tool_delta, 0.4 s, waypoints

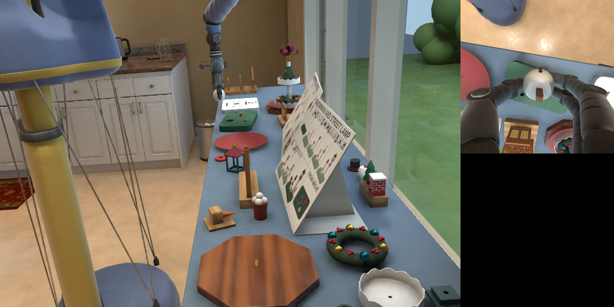R -86 403 1951, 0 100 -1, -9 1 100, 50, tips 0 -36 176, 15 36 178, -15 36 178. Base. Camera 570, -3 35 94, 100 8 0

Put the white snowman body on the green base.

R473504486500500506485t500516496i500487497m500487497 B500499500
